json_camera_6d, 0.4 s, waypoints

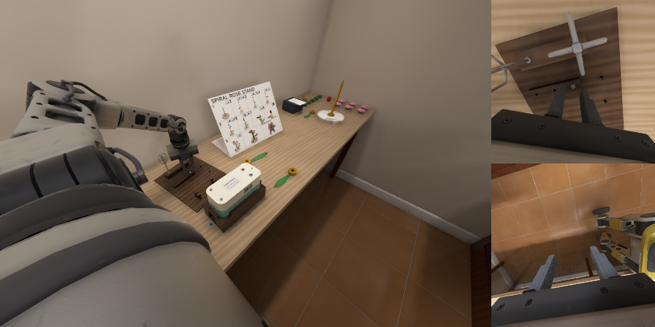R 346 168 122, 0 74 67, -71 47 -52, 60. L -252 15 723, 0 74 67, 89 -30 34, 26. Base. Head 45 42. Camera 552, 0 -74 -67
{"right": {"position": [0.346, 0.168, 0.122], "rotation": [0.705, 0.475, -0.526, -0.709, 0.473, -0.523], "gripper": 0.060}, "left": {"position": [-0.252, 0.015, 0.723], "rotation": [-0.453, -0.600, 0.660, 0.891, -0.302, 0.339], "gripper": 0.026}, "base": [0.000, 0.000, 0.000], "head": [0.786, 0.735]}

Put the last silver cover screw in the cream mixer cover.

{"right": {"position": [0.346, 0.169, 0.122], "rotation": [0.703, 0.477, -0.527, -0.711, 0.470, -0.522], "gripper": 0.060}, "left": {"position": [-0.252, 0.033, 0.739], "rotation": [-0.453, -0.599, 0.660, 0.891, -0.302, 0.338], "gripper": 0.026}, "base": [0.000, 0.000, 0.000], "head": [0.784, 0.735]}
